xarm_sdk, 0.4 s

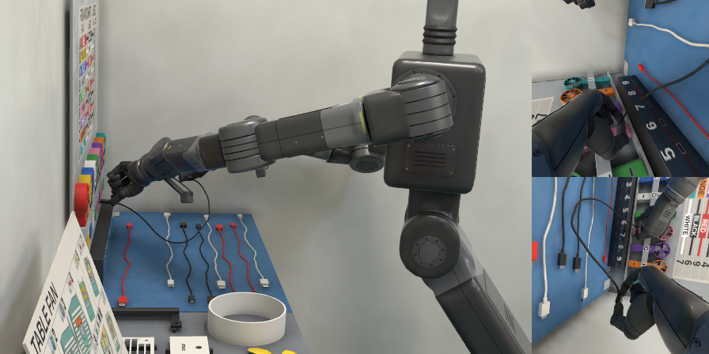R 606 -302 115, 66 -38 -65, 49 87 0, 5, tips 18 33 106, 20 60 108, 6 45 62, -11 43 56, -22 42 51. L 714 -49 99, 73 24 -64, -31 95 0, 0, tips 19 -38 106, 18 -57 108, 6 -43 74, -10 -40 66, -22 -39 59. Base. Camera -12 1591 601, 20 -95 -23, -97 -22 6
right.set_servo_cartesian([605.8, -302.3, 114.9, -180.0, 49.8, 150.5])
right.set_gripper_position(44)
right.move_thumb(18.4, 32.9, 106.2)
right.move_index(19.6, 60.3, 108.4)
right.move_middle(6.5, 45.5, 62.2)
right.move_ring(-10.6, 43.3, 56.1)
right.move_little(-22.4, 42.1, 51.0)
left.set_servo_cartesian([713.6, -49.4, 98.8, 179.7, 50.0, -162.4])
left.set_gripper_position(0)
left.move_thumb(18.7, -38.4, 106.3)
left.move_index(18.4, -56.9, 108.4)
left.move_middle(6.4, -43.5, 74.1)
left.move_ring(-9.7, -40.4, 66.1)
left.move_little(-21.6, -39.1, 59.3)
base.move(0.0, 0.0, 0.0)

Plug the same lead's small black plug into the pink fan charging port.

right.set_servo_cartesian([605.2, -302.4, 115.2, -179.9, 49.7, 150.5])
right.set_gripper_position(0)
right.move_thumb(19.2, 43.0, 100.6)
right.move_index(20.1, 49.3, 101.7)
right.move_middle(6.5, 45.4, 62.3)
right.move_ring(-10.8, 43.3, 56.1)
right.move_little(-22.0, 42.1, 51.0)
left.set_servo_cartesian([723.1, -43.0, 101.4, 179.6, 50.0, -162.4])
left.move_thumb(17.7, -37.8, 106.4)
left.move_index(18.4, -56.6, 107.4)
left.move_middle(6.4, -43.5, 74.2)
left.move_ring(-9.7, -40.5, 66.3)
left.move_little(-21.3, -39.1, 59.7)
base.move(-0.2, -0.1, 0.0)
